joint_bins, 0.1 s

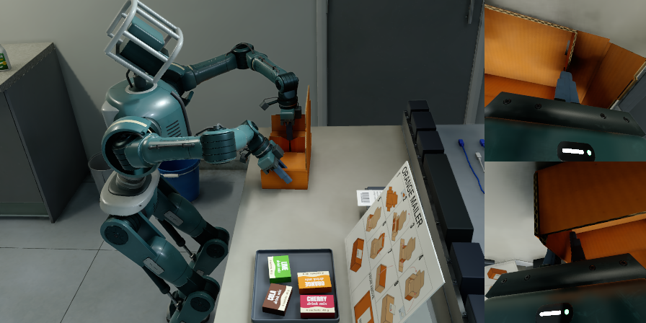R joints 106 23 -115 116 -122 70 -76, 482 -56 44, 59 0 -81, 2 100 1, 19. L joints 97 40 -95 98 95 -88 56, 477 166 68, 1 -1 -100, 3 100 -1, 0. Torso joints 337. Base. Camera 596 -1465 1001, -15 83 -53, 99 13 -9

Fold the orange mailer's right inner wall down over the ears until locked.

128 128 128 128 128 128 128 22 128 128 128 128 128 128 128 0 128 128 128 128
